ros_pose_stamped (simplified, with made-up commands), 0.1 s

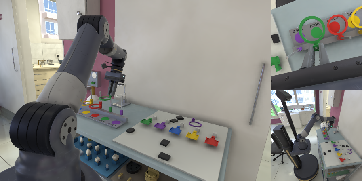R 535 224 144, -32 0 -95, -1 100 0, 13. Base. Camera -121 -366 383, 81 53 -24, 55 -83 4
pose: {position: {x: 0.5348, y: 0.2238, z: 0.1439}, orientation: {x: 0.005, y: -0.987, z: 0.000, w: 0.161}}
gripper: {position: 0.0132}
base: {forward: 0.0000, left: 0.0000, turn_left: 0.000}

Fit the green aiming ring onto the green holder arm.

pose: {position: {x: 0.5346, y: 0.2239, z: 0.1136}, orientation: {x: 0.005, y: -0.987, z: 0.000, w: 0.161}}
gripper: {position: 0.0002}
